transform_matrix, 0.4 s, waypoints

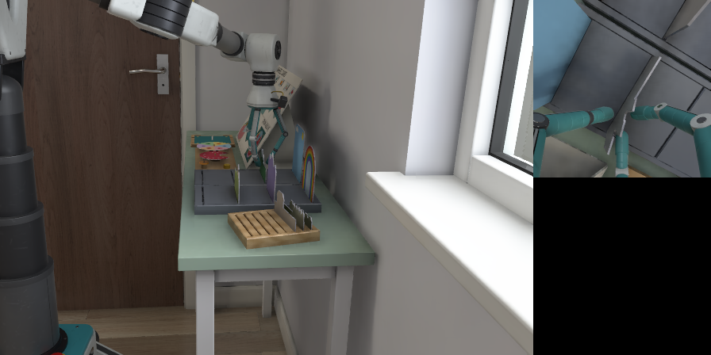R 596 170 859, 0 0 -100, -100 -8 0, 24, tips 0 -18 199, 16 9 199, -16 9 199. Camera 528 -1184 1234, 6 95 -30, 100 -5 3
matrix: 0.077 -0.997 0.001 0.596 -0.997 -0.077 -0.002 0.170 0.002 -0.001 -1.000 0.859; gripper: 0.024; thumb: 0.000 -0.018 0.199; index: 0.016 0.009 0.199; middle: -0.016 0.009 0.199

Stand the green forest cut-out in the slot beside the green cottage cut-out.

matrix: 0.077 -0.997 0.001 0.596 -0.997 -0.077 -0.003 0.170 0.003 -0.001 -1.000 0.859; gripper: 0.009; thumb: 0.000 -0.009 0.199; index: 0.009 0.006 0.199; middle: -0.009 0.005 0.199
